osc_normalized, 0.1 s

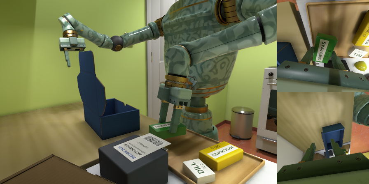R 608 -175 253, -2 37 -93, -100 -4 0, 50. L 428 280 70, 21 -2 -98, 14 99 1, 55. Base. Camera 742 677 279, -47 -86 -20, -88 48 -3

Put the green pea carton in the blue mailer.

[0.000, 0.000, 0.000, 0.000, 0.000, 0.000, 0.08, 0.032, -0.039, 0.127, 0.001, -0.005, 0.028, 0.04, 0.000, 0.000, 0.000]
